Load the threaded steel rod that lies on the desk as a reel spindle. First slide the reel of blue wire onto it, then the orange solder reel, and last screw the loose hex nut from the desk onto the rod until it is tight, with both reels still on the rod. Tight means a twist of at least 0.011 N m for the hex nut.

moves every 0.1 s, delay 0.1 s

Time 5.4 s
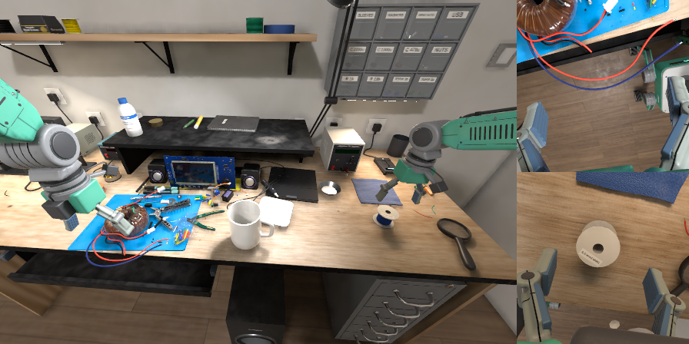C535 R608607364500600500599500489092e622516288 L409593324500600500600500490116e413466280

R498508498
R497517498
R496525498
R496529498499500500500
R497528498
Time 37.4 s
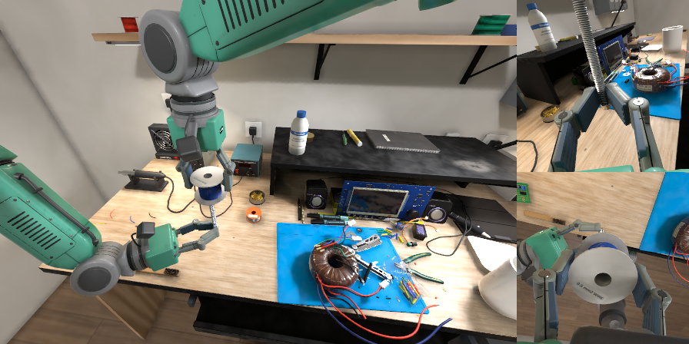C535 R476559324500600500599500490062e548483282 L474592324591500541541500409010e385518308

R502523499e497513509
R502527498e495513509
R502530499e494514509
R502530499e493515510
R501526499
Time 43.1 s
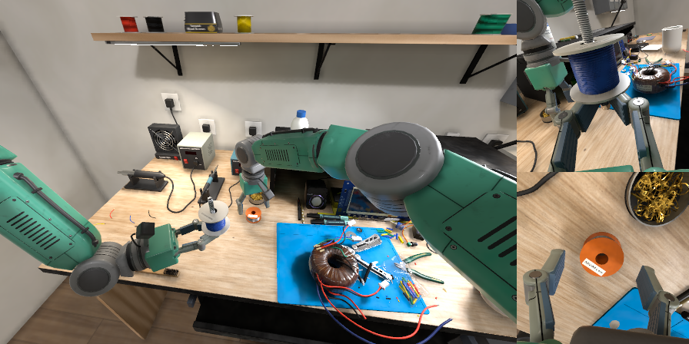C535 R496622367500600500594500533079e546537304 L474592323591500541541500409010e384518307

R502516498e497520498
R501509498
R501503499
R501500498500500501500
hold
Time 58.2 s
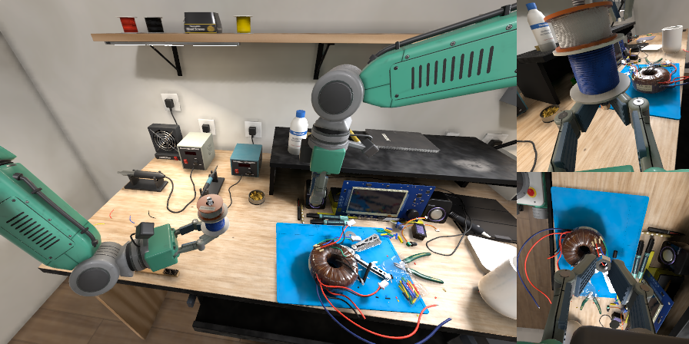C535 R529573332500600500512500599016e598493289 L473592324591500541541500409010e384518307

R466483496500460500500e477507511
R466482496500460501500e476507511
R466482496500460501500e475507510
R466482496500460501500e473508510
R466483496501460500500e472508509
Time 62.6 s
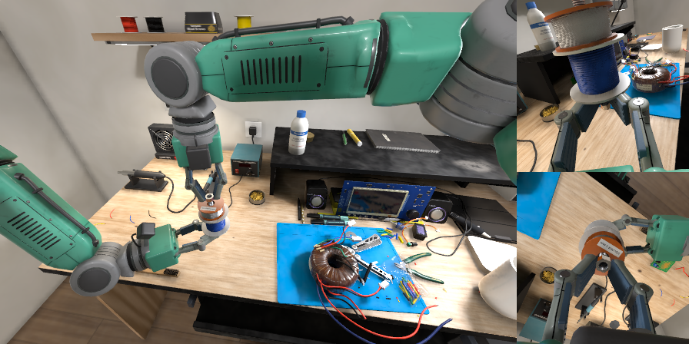C535 R475566325500600500401500487016e557506299 L474593323591500541541500409010e385518307

R502500498500554500500e495492495
R501500497500554500500
R501500497500554500500e493491494
R501500497500554500500
R501500497500554500500e492491494
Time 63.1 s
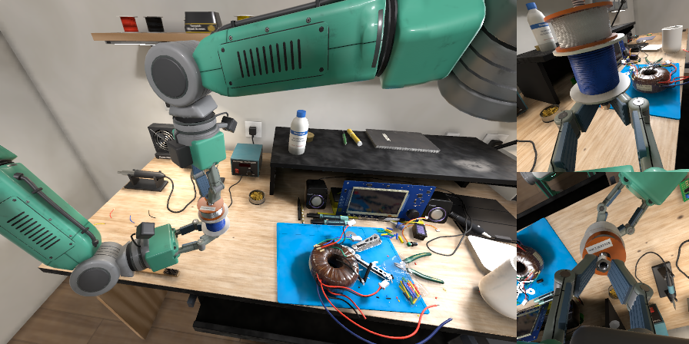C535 R476566325500600500433500575016e555499296 L474592323591500541541500409010e384518307

R501500497500554500500
R500500497500554500500
R500500497499555500500e489490491
R500500497499555500500
R500500497500554500500
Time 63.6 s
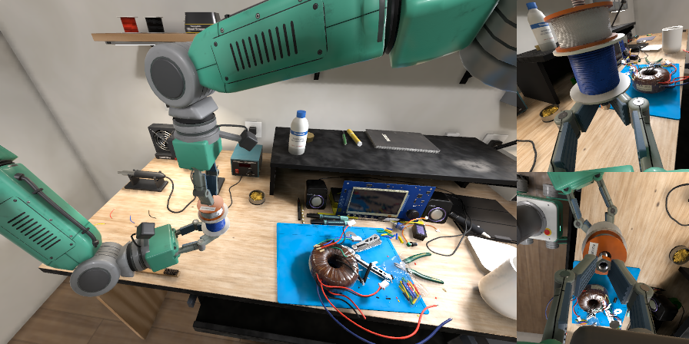C535 R476566324500600500524500597016e552492291 L474593324591500541541499409010e384518308

R500500498500554500500e487491489
R500500498500554500500
R500500498500554500500e491498495
R500500498500554500500e496503501
R500500499500554500500e497505503
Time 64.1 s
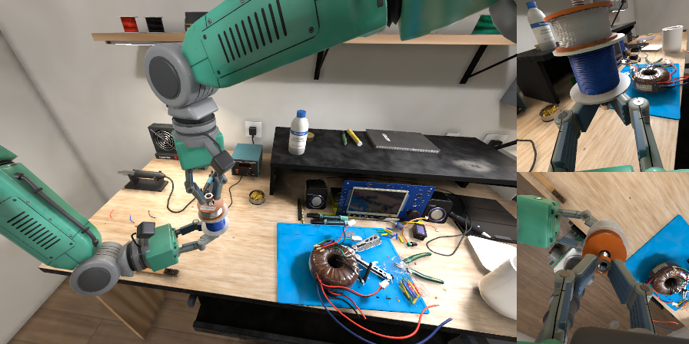C535 R475566324500600500594500534016e547486285 L474592324591500541541499409010e385518308

R501500500500554500500e497504503
R501500499500554500500e498505504
R501500499500554500500e497503501
R501500499500553500500e496503500
R501500500500554500500e497504502
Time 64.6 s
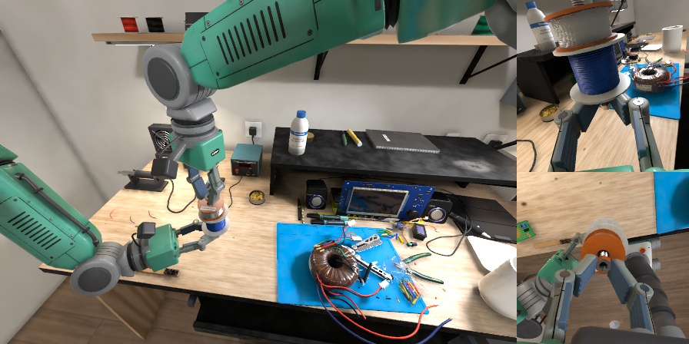C535 R475566324500600500581500441016e547486285 L474593324591500541541499409010e385518308

R501500500500550500500e498505503
R501500500500532500500
R501500499500513500500
hold
hold
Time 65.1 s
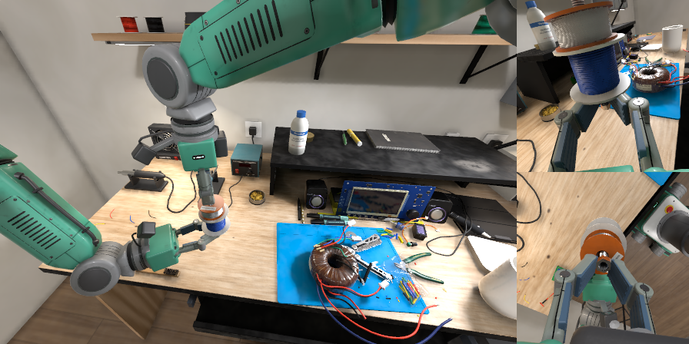C535 R475566324500600500526500404016e546486285 L474593324591500541541499409010e385518307

R502500499500499500510
R502500499500499500509
hold
hold
hold
hold
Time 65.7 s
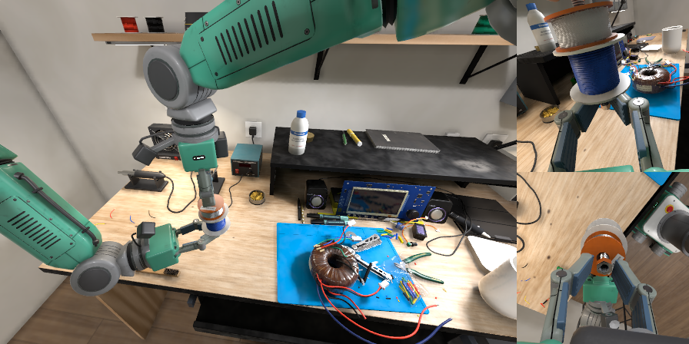C535 R475566324500600500526500404025e546486285 L474592324591500541541500409010e385518308

R501498498500496500500
R501498498500478500500e505510510
R501498498500457501500
R502499499500447501500
R502499499500445500500e507518514
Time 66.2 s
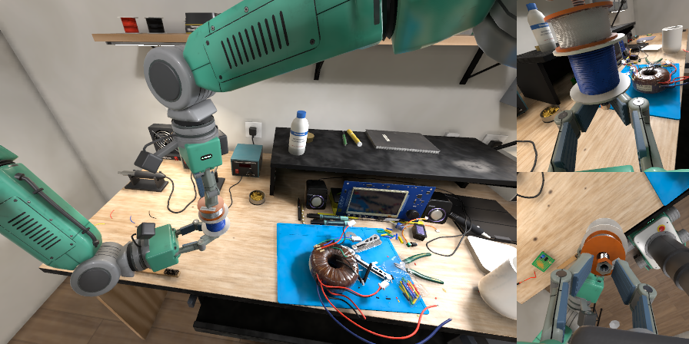C535 R475567324499600500563500422025e549489288 L474593324591500541541500409010e385518308

R501499498500444500500
R501499499500444500500e506520514
R501498499500445500500
R501499499500445500500e503518511
R501499499501444500500
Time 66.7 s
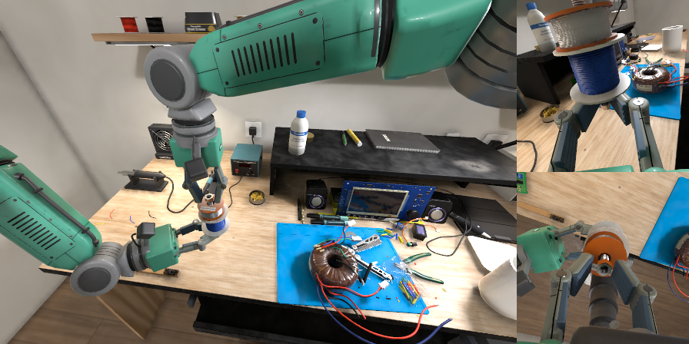C535 R475567324500600499599500511025e553496294 L474593324591500541541500409010e384518307

R501499499501444500500e503519510
R501498498500444500500
R501499498499445500500
R501499498500445500500e500515507
R501499499500444500500
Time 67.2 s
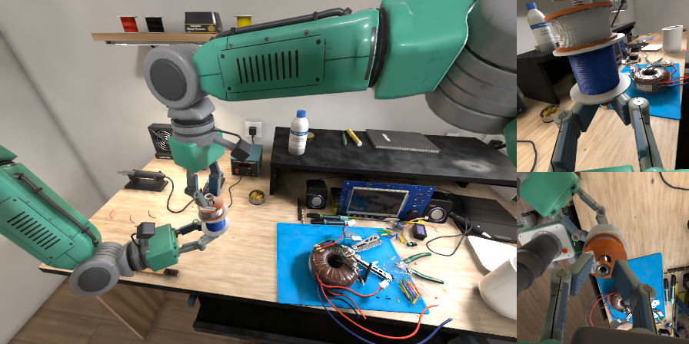C535 R475567324500600499544501590025e555504298 L474592324591500541541500409010e384518307

R501499499500444500500e500515506
R501498499500444500500
R502499498500444501500e501513505
R502498498500444501500e500514505
R501499498500445500500
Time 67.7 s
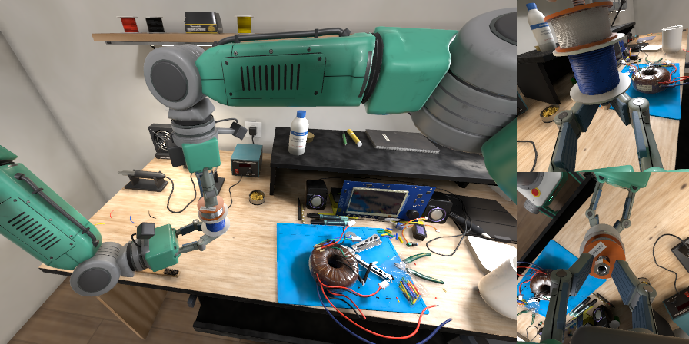C535 R475567324500600499447501585025e557510301 L474592324591500541541500409010e385518308

R501499499501445500500e497512504
R501499499501444500500
R502499499500444500500e498513504
R501498498500445500500
R501499498500444500500e498511503
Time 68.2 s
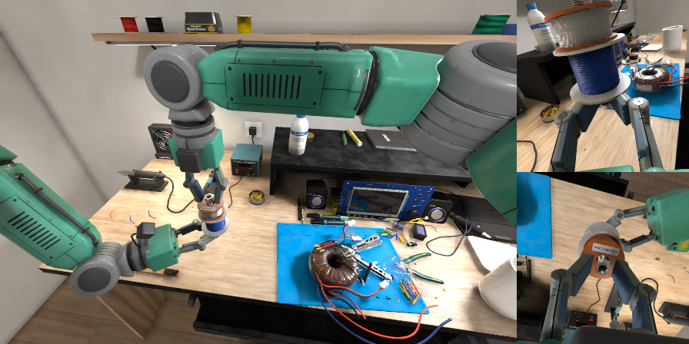C535 R475567324501600500400501501025e557515303 L474592324591500541541500409010e384518307

R501498498500444500500
R501499499500448500500e498510502
R501498499500467500500
R501499498500487500500
hold
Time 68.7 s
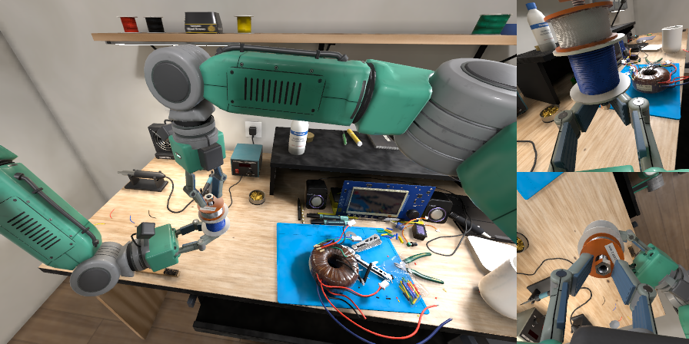C535 R475567324500600500429501429025e558519304 L474592323591500541541500409010e384518307

R501499499500500500475
hold
hold
hold
hold
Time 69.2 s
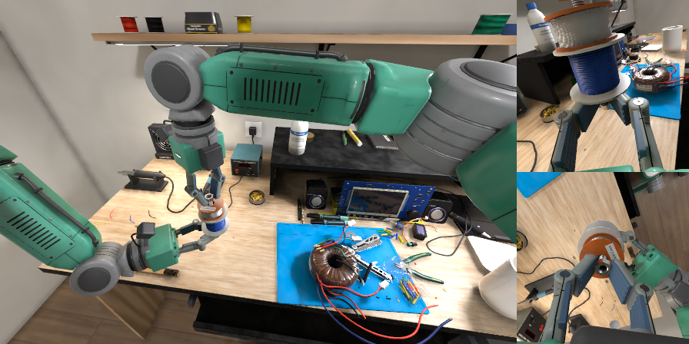C535 R475567324501600500430501429016e557519304 L474592323591500541541500409010e384518307

hold
R501498498500504501500
R501498498500522501500
R501498498500542500500e497495498
R501498498500553500500e497496498
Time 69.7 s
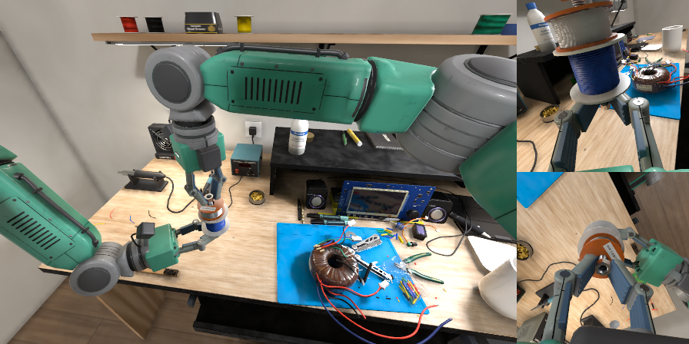C535 R475567324500600500417500445016e558518304 L474592323591500541541500409010e384518307

R501498498500556500500
R501498499500556500500e497495498
R501498498500556500500
R501499498500556500500e496494498
R501499498500556500500
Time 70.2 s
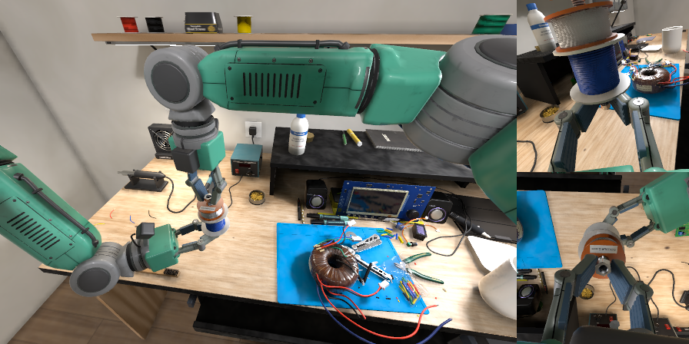C535 R475567324501600500409500541016e557514303 L474592323591500541541500409010e384518307

R501498498500555500500e496493497
R501498498500556500500
R501499498500556500500e496493496
R501498499500556500500
R501498499500555500500e495492496
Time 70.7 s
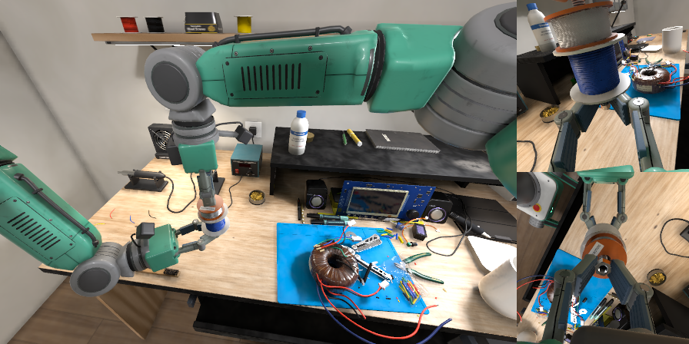C535 R475567324501600500486500599016e557509301 L474592323591500541541499409010e384518307

R500498499500555500500
R501499498500556500500e495491495
R501498498500556501500
R501498499500556501500e496490494
R501498499500555500500
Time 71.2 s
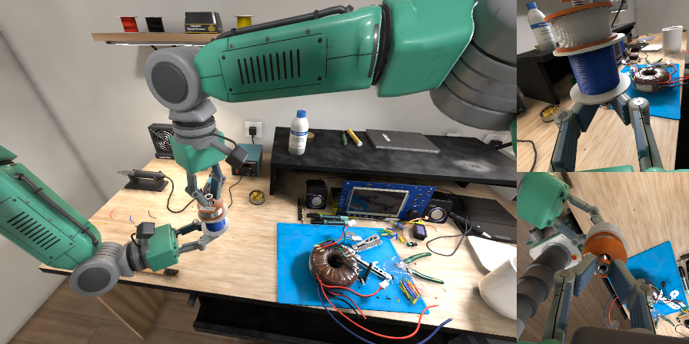C535 R475567324500600500576500565016e556502298 L474592324591500541541499409010e384518307

R500498499500556500500e492490493
R500498499500556500500
R501499499500556500500e492490492
R501498499500555500500
R501498499500555500500e491489490
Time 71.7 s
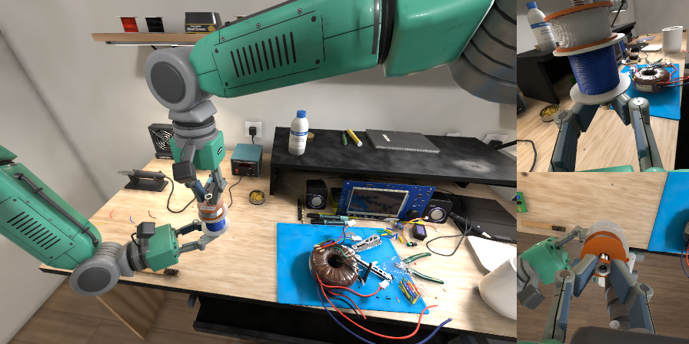C535 R475567324500600500595500470016e553495293 L474592324591500541541499409010e384518307

R501498499501556500500
R501499498501556500500e489489489
R501498498500552500500
R502498499500533500500
R501498499500513500500
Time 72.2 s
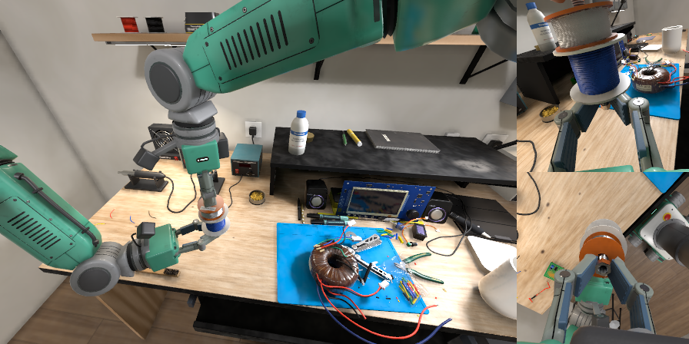C535 R475567324500600500531500405016e548488287 L474592324591500541541499409010e385518308

hold
hold
R502498499500500500510
R502498499500500500509
hold
hold
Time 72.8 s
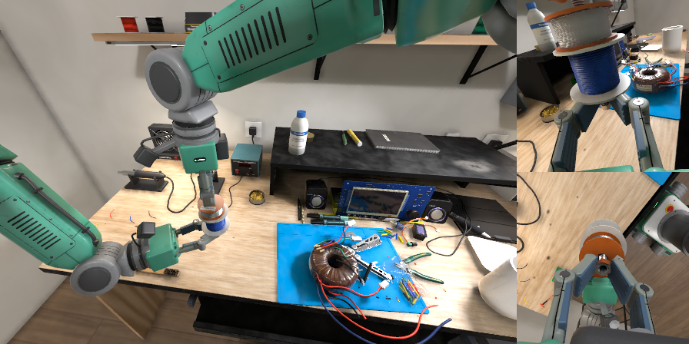C535 R475567324500600500526500403020e547487286 L474592324591500541541499409010e385518308

R501499498500496500500
R501499498500477500500
R501499498500457500500e507515514
R501499499500447500500
R501499499500445500500e508519515
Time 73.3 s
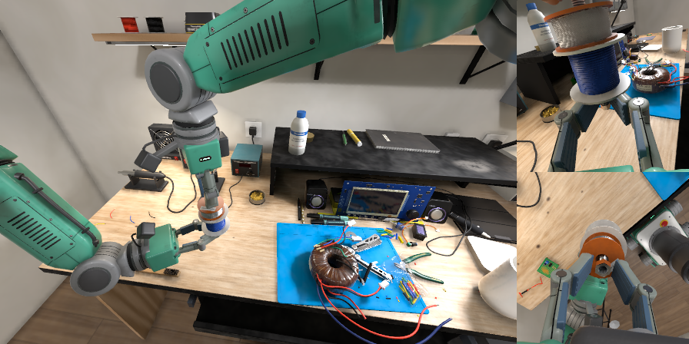C535 R475567324500600500555500416025e549489288 L474593324591500541541500409010e385518308

R501498498500444500500
R501498498500444500500e506519513
R501498498500444500500
R501499499500444500500
R501499499500445500500e503518510
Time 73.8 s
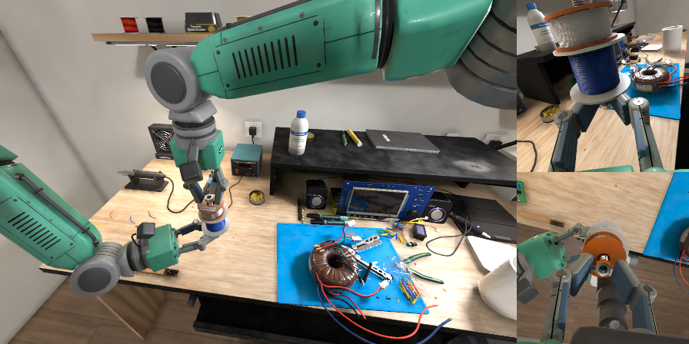C535 R475567324500600500600500501025e554497294 L474593324591500541541500409010e385518308

R501499499500445500500
R501499499500444500500e501518509
R501498499500444500500
R501499498500444500500e500516507
R501498498500444500500
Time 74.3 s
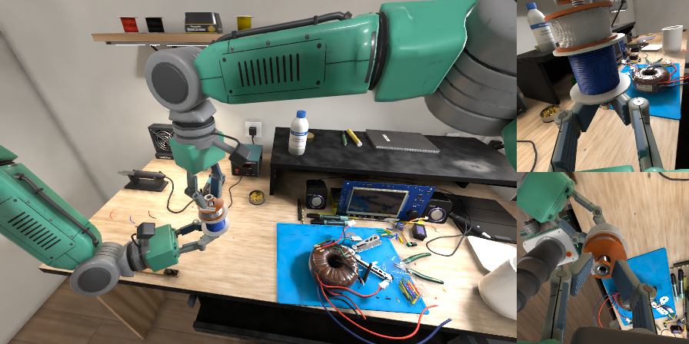C535 R475567324500600499552500585025e556505299 L474593324591500541541500409010e385518307

R501499498500445500500e499516506
R501498499500445500500
R501499499500444500500e499515505
R501499499500444500500
R501499498500444500500
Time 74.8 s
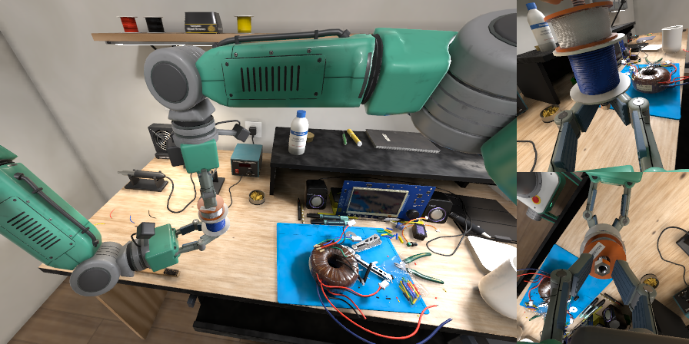C535 R475567324501600500456501590025e557511301 L474592324591500541541500409010e384518307

R501498498500445501500e499512504
R501498498500445501500
R502499499500444500500e498512503
R501499499501444500500
R501499498500444500500e498512503
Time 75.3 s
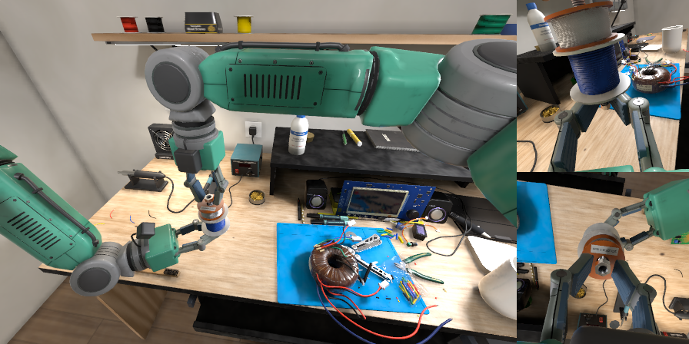C535 R475567324500600500401500511025e557516303 L474592324591500541541500409010e384518307

R501498498500444500500
R501499499500448500500e497509502
R501498499500467500500
R501498499500487500500
hold
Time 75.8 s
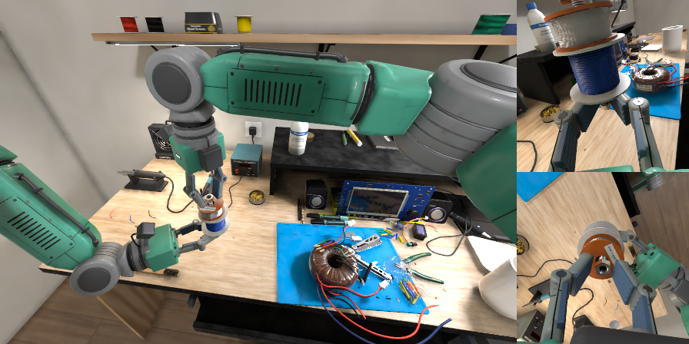C535 R475567324500600500428500430025e558519304 L474592324591500541541500409010e384518307

R501499498500500500475
hold
hold
hold
R501498499501504501500
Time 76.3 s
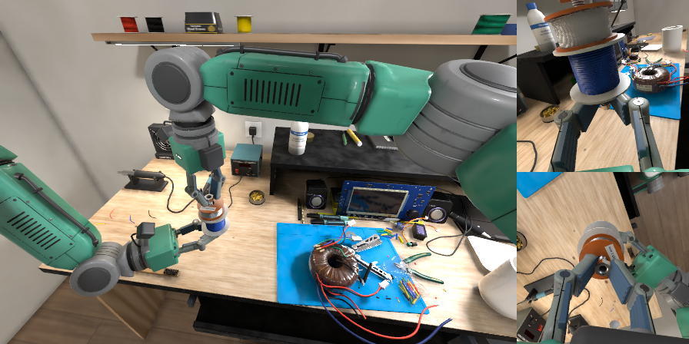C535 R475567324500600500430500429016e557519304 L474592323591500541541500409010e384518307

R501498499501523500500e499499499
R501499499500543500500
R501499498500553500500e497495498
R501498498500555500500
R501498498500555500500e496495498
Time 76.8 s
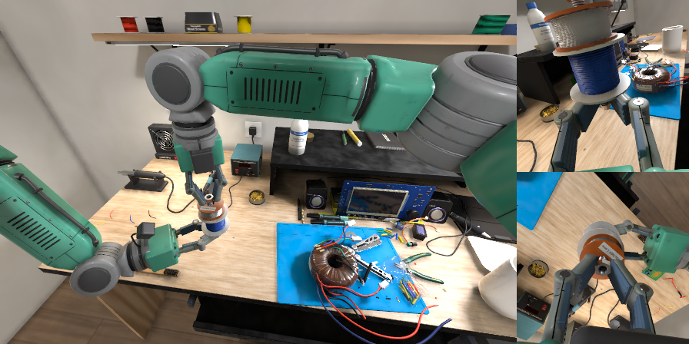C535 R475567324500600500404501472016e558517304 L474592323591500541541499409010e384518307

R501498499500556500500
R501499499500556500500e495495498
R501499499500556500500
R501499498500556500500e496493497
R501498498500556500500
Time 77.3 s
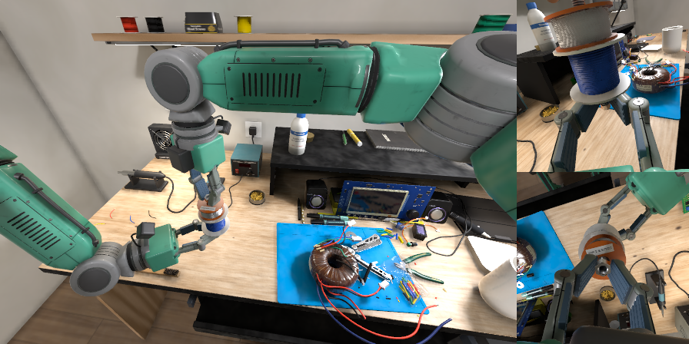C535 R475567324501600500425501566016e557513302 L474592323591500541541499409010e384518307

R501498498500555500500e496493497
R501498499500555500500
R501499499500556500500e495492496
R501499498500556500500
R501498498500556500500e495491495
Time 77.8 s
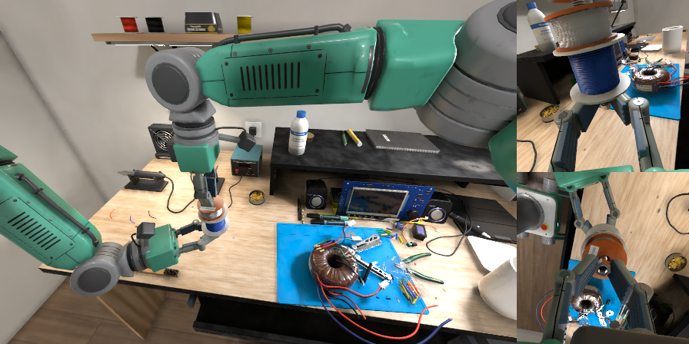C535 R475567324500600500516500599016e557507300 L474593324591500541541499409010e384518307

R501498498500556500500
R501499499500556500500e494492495
R501498499500555500500
R501498498500555500500
R501498498500556501500e493489493
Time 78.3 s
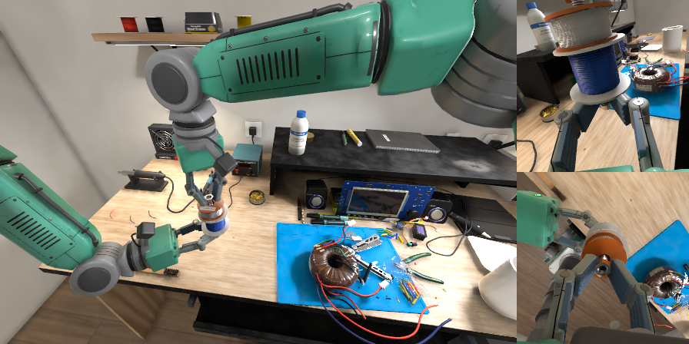C535 R475567324500600500592500540016e555501297 L474592324591500541541499409010e384518307

R501498498500556501500
R501499499500556500500e491490492
R501498499500556500500
R500498499500555500500e489489490
R501498498500555500500
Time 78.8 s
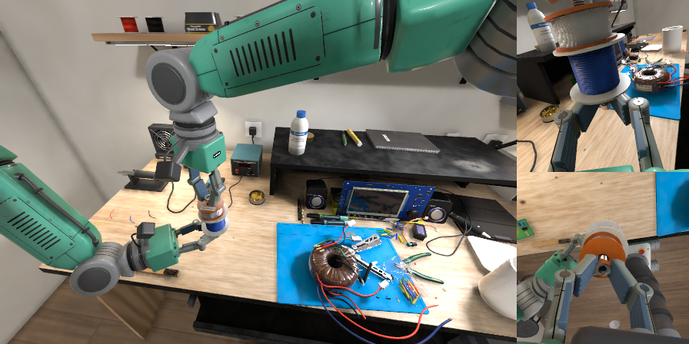C535 R475568324499600500582500443016e552493291 L474593324591500541541499409010e384518307

R501499498500552500500e488491489
R501499499500534500500
hold
R501498499500502500500
hold
